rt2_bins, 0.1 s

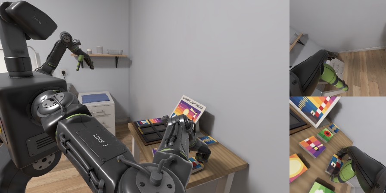R 378 -492 23, 0 0 -100, 89 -45 0, 66, tips 15 6 125, 24 87 126, 6 87 125, -10 40 61, -21 40 55. L 475 348 306, 0 0 -100, -100 0 0, 96, tips 15 12 123, 21 -106 124, 4 -106 125, -13 -107 122, -28 -104 102. Base. Camera -131 -610 447, 78 55 -30, 59 -81 3

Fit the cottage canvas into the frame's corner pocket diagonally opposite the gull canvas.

0 129 130 136 128 128 128 120 128 128 128 128 128 128 128 128 128 128 128 128 128 128 128 128 128 128 128 128 128 0 128 128 128 128 128 128 128 128 128 128 128 128 128 128 128 128 128 128
